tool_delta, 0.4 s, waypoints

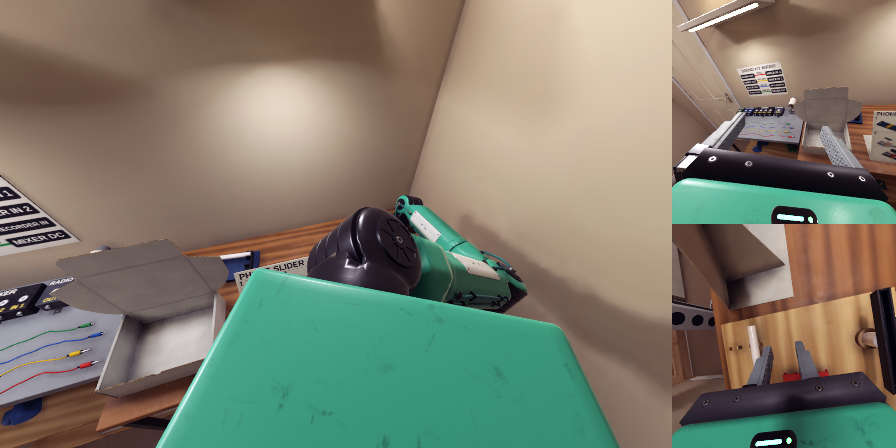R 198 709 555, -31 91 -27, -30 18 94, 33. L -462 201 -182, -57 27 78, 80 40 45, 110. Base. Head -78 45. Camera 851, 0 71 71, 100 0 0

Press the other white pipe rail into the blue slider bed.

R373410530499500500500 L500500499 B500500500
